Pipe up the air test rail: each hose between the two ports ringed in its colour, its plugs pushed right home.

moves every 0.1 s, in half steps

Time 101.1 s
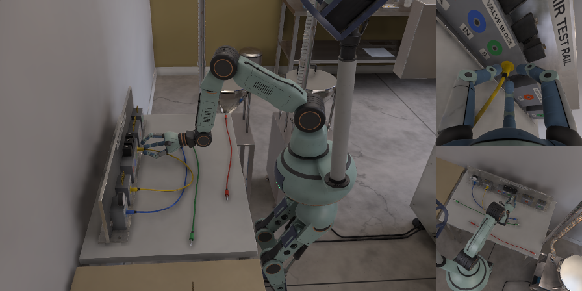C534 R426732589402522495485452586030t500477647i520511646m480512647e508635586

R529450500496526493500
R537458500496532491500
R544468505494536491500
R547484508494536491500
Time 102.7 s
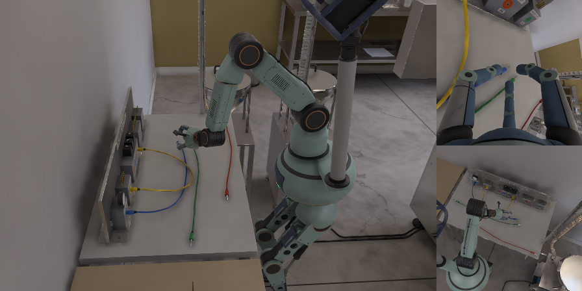C534 R464728598450550571559460570030t500477647i520511646m480512647e523615561

R505538505496532491500
R503534503496524493500
R500524502497516497500
R500514500500510498500
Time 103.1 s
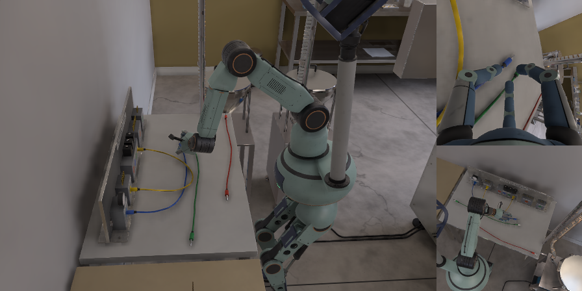C534 R465736599466554577569458560030t500477647i520511646m480512647e518621560

hold
R500502500
hold
hold
hold
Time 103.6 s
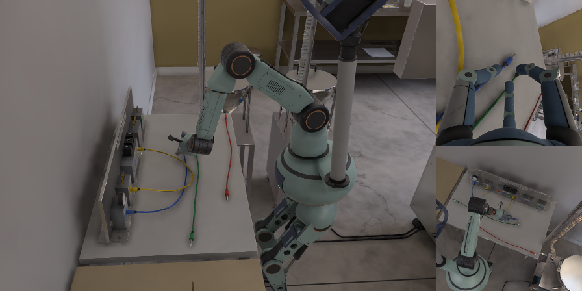C534 R465737599468554578569458558030t500477647i520511646m480512647e517622559

R492502520498504500500
R484504540498506500500
R479506552500508500500
R479510552500508500500
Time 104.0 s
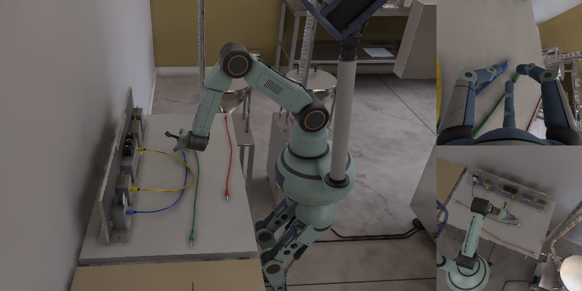C534 R463737606471555579572458556030t500477647i520511646m480512647e515624563

R485518536500506500500
R492526520
R497526507
R500524502
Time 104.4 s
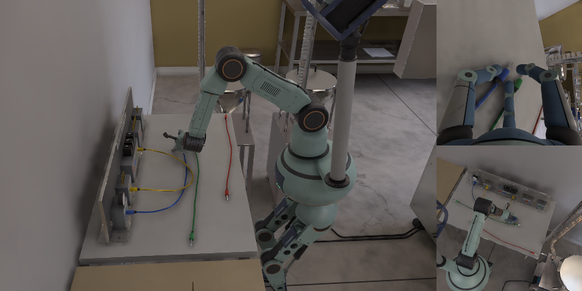C534 R460743612473555579573458554030t500477647i520511646m480512647e511628566

R500514500
R500506500
hold
hold
Rt500512501i494496500m508494501
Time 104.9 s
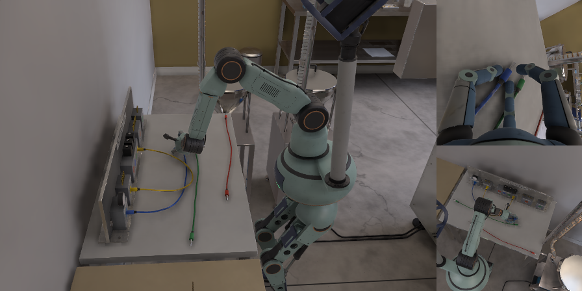C534 R460744612473554579573458554029t500478646i520511646m481512647e510630566

hold
Rt500510501
Rt500505500i497499500
Rt500505500
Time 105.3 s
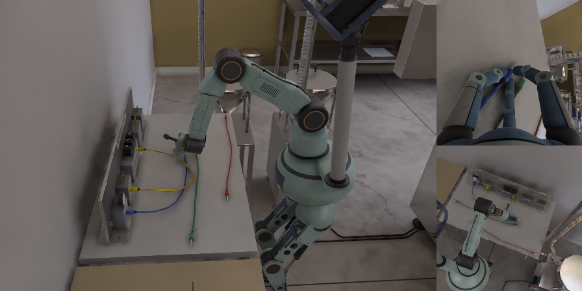C534 R460744612473554579573458554015t500487649i514508647m485510649e510630566

hold
Rt500504499m504495498
hold
hold
R500494500
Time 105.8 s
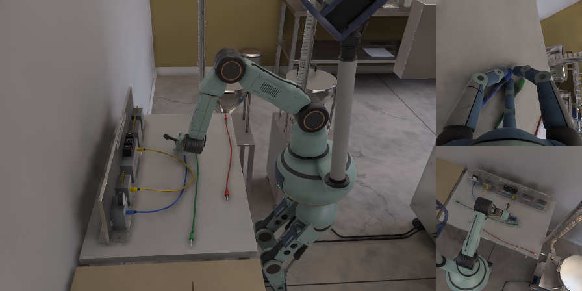C534 R460744612473554579573458554014t500488649i513508647m485510650e510630566

R500486500
R500476500
R500470500
R500478500
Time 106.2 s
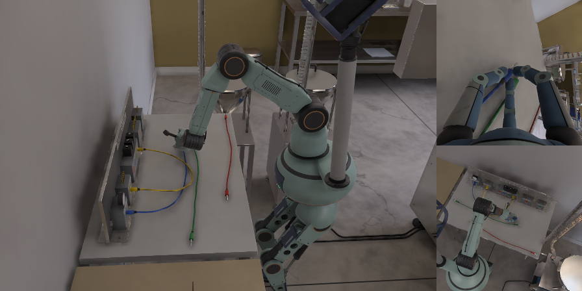C534 R460739612473555579573458554014t500488649i513508647m485510650e513626566

R500490500
hold
hold
hold
R517502482500496500500
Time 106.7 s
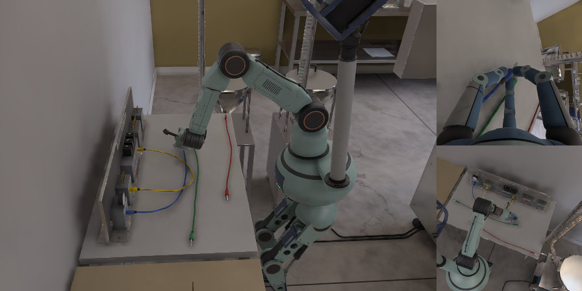C534 R460738612473555579573458554014t500488649i513508647m485510650e513625567

R531504463500492498500
R540506450500488498500
R542506448500484498500
R533498444498480498500
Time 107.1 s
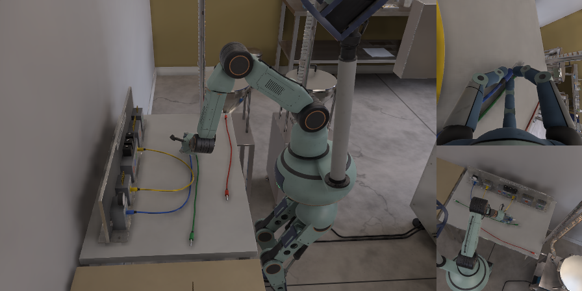C534 R468739602466555577568458560014t500488649i513508647m485510650e516623561

R521488438497474497500
R509480437497470495500
R497474439497466495500
R488474443497464497500
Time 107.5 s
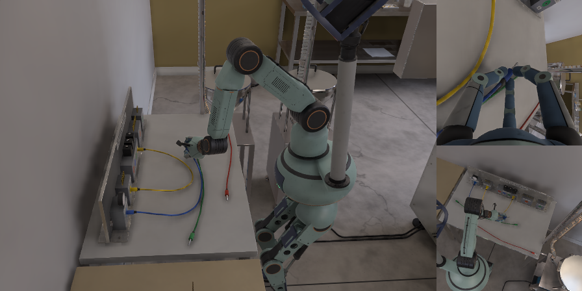C534 R470735588452557566551457574014t500488649i513508647m485510650e523616556

R484476446497464497500
R476476454497464495500
R465478463497464495500
R456480475497464497500
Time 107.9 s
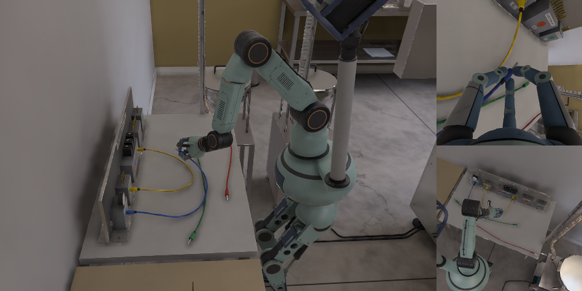C534 R464730578438560550528457586014t500488649i513508647m485510650e529610557

R449484482497462497500
R441486490495462495500
R433488494495464495500
R433488494497464497500
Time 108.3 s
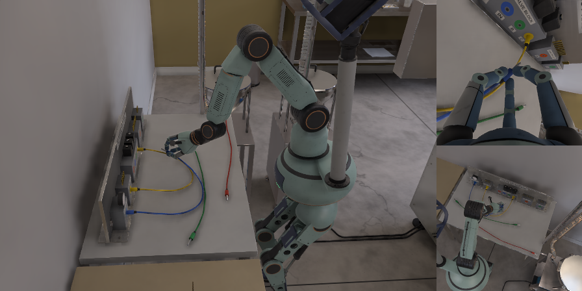C534 R453727574430563533505459591014t500488649i513508647m485509649e530608564

R435492494497464497500
R440500489495462497500
R449510481495464497500
R459522472497466497500
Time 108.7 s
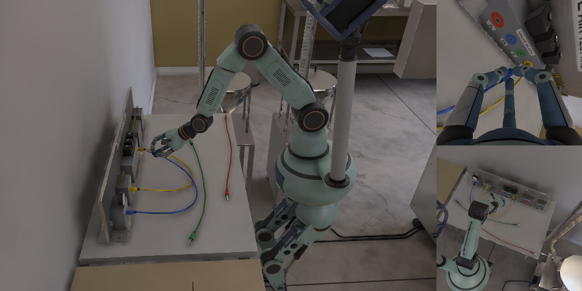C534 R438727571425566509476461589014t500489649i513508647m485509649e527610569

R468530468497468497500
R474526477497474497500
R479514488498482498500
R487506495498490500500
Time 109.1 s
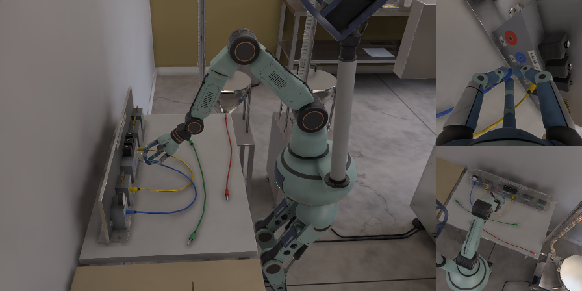C534 R432732566427568494459463583014t500489649i513508647m485509649e522615571

R493502497
R500502498500498500500
hold
hold
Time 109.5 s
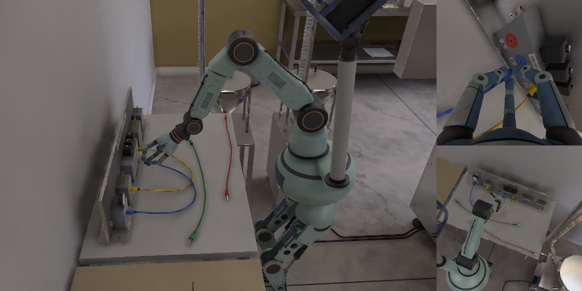C534 R431733565427568492457463582014t500489649i513508647m485509649e521615572

hold
R496498499500496490500
R494498499500492482500
R494496499500492482500
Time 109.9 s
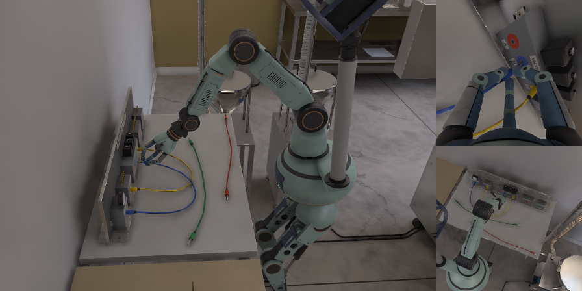C534 R431733565433574489451467581014t500489649i513508647m485509649e522615572

R494498501501494485500
R493498504502496491500
R490498502
R487500499
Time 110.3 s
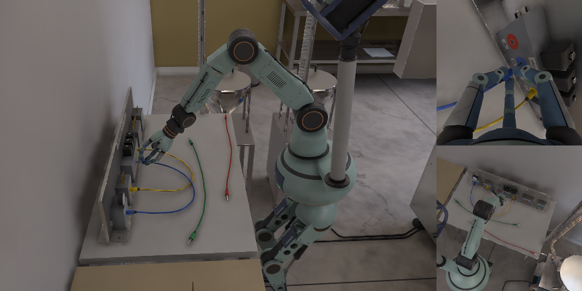C534 R429732565437577489447469579014t500489649i513508647m485509649e521615573

R487500499
R485500499
R485500499
R491500498
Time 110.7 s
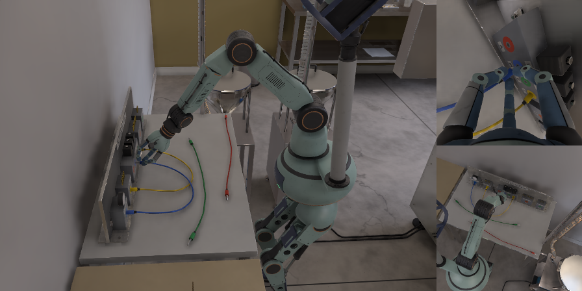C534 R427732565438577489447469579014t500489649i513508647m485509649e520616573

R496498499500500500500
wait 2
Rm502498499
Rt500501500
hold
R498502500t500500499m500499500
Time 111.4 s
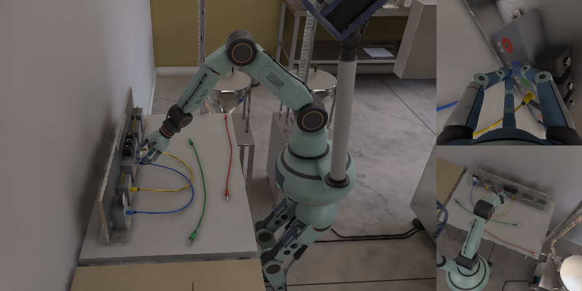C534 R426732565438577489447469579011t500490649i513508647m487507649e520616573

R496502499t500499500i501501500m499501500
Rt500496500i503502500m497502500
R496500499t500494500i505503500m495503500
Rt500484499i509505500m491505499
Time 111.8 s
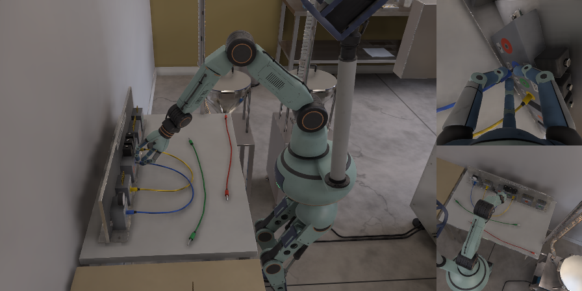C534 R425732565438577489447469579017t500487648i516509647m484509649e520617573

R500502500t500488498i505503500m493503498
R504504499498500509500t500494498m498501498
R506506499498502517500t500501499i503501501
R511508502497504525500i500500501m502499500
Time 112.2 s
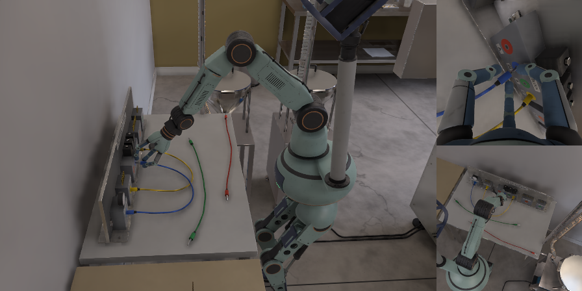C534 R426733564434574488449468580031t500476646i520512646m479512647e520617573

R513510503497504533500i499499500
R513512505496506536500
R513512503496506536500
R513512501496504538500
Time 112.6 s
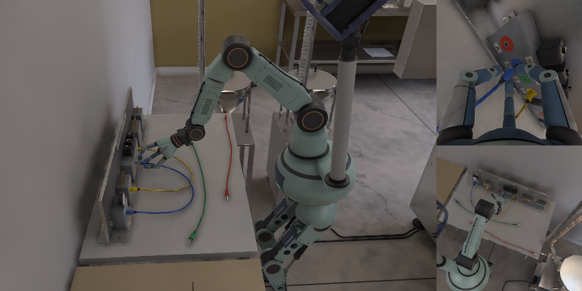C534 R428734565416554489463458583029t500478646i520511647m481511647e516621573

R513510501496504538500
R513510501496506536500
R513510501497504533500
R508508500498502527500
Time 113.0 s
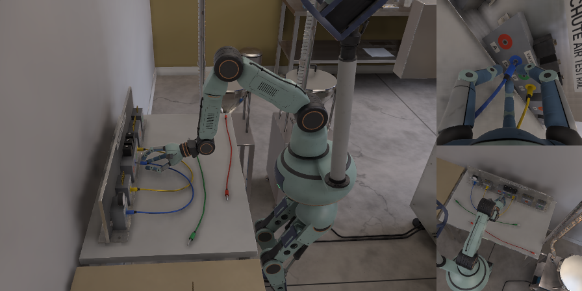C534 R431736566405530491477452585029t500478646i519511647m481511647e508632572

R506506499498502519500
R503504497498502511500
hold
hold
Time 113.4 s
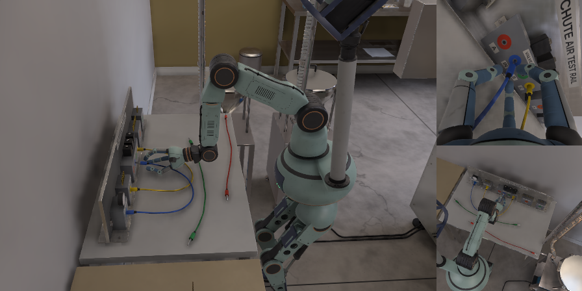C534 R432737566403521492483451585029t500478646i519511647m481511647e506637571

hold
R500502502t500504500i496498500m505497500
R503504503
Rt500504500i496498500m505497500
R502502502t500504500i496497500m505497500
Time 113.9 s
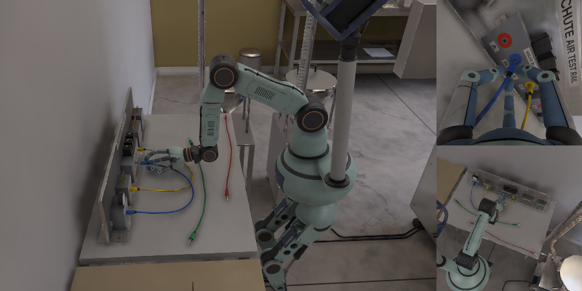C534 R432737566403521492483451586020t500482646i516509647m485508647e505638571

Rt500504500i496497500m505497500
Rt500504500i496497500m505497499
Rt500504500i495498500m506497499
Rt500504500i495498500m505497500
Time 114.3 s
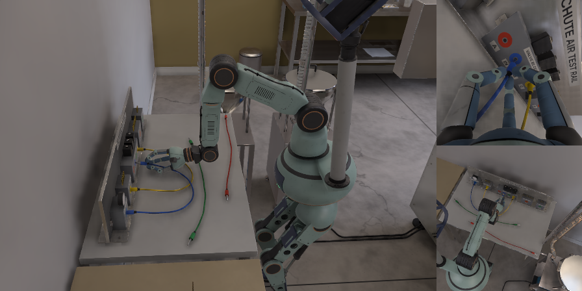C534 R432737566403521492483451586011t500486646i512507647m490506647e505638571

R500496498t500501500i499500500m501500500
R498492498500500502500t500512494i484491490m516491490
R498492498t500524486i471483477m529483476
R496492499t500531478i465479466m536478464
